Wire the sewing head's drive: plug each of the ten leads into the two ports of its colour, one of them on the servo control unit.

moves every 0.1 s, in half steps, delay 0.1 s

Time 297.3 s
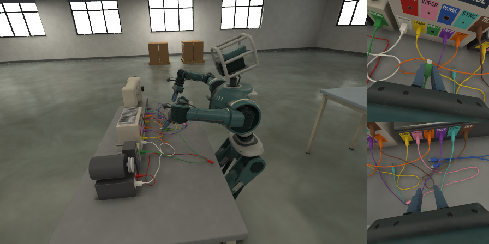C527 R476633597464593490471500596029e551604649 L462651519439579493488500599017e494593450

L406530487500498500500
L407530486
L427522490
L458512494
L482506497
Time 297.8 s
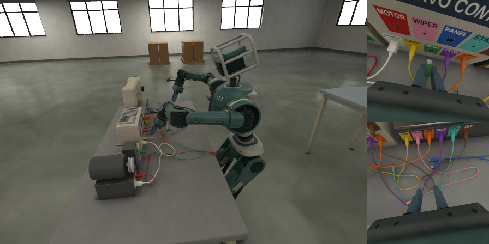C527 R475633597464593490471500596029e551604649 L441657516440579492487500599017e493599450

L493502498
L497500500
hold
hold
L500500500
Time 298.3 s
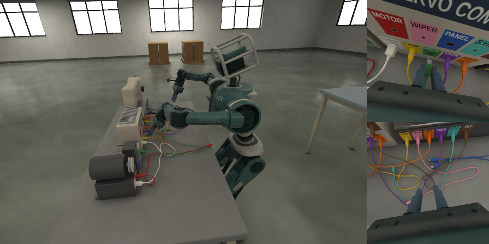C527 R475633597464593490471500596029e551604649 L439658516439579492487500599017e493600450

hold
L497500500
L489500499502500496500
L482502497501500492500
L482502497
L486500499
L489500499
